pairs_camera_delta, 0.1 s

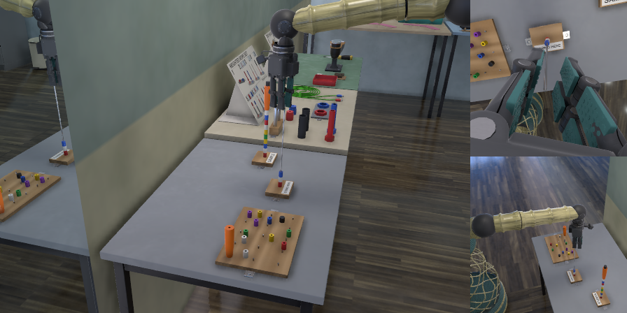R 142 -171 1396, -1 90 43, 68 -31 66, 23. Camera 744, 1 -90 -43

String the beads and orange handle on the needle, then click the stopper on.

position x=+0 y=-3 z=-2 rotation rx=+0.0 ry=+0.0 rz=+0.1
